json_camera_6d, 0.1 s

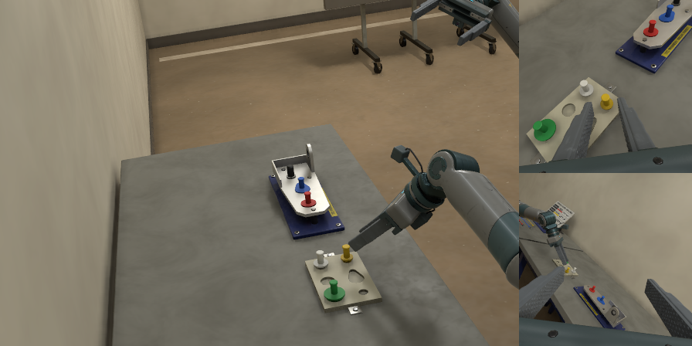R 449 -365 1747, -66 46 -60, -74 -53 41, 128. L 205 130 1398, -52 51 69, 55 -42 72, 39. Base. Camera 817, -12 -89 -43
{"right": {"position": [0.449, -0.365, 1.747], "rotation": [0.128, -0.716, -0.686, -0.741, -0.529, 0.414], "gripper": 0.128}, "left": {"position": [0.205, 0.130, 1.398], "rotation": [-0.656, -0.752, 0.063, 0.549, -0.418, 0.724], "gripper": 0.039}, "base": [0.000, 0.000, 0.000]}

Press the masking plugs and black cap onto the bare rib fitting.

{"right": {"position": [0.448, -0.365, 1.747], "rotation": [0.129, -0.715, -0.687, -0.741, -0.530, 0.413], "gripper": 0.128}, "left": {"position": [0.194, 0.141, 1.412], "rotation": [-0.653, -0.755, 0.057, 0.548, -0.420, 0.723], "gripper": 0.033}, "base": [0.000, 0.000, 0.000]}
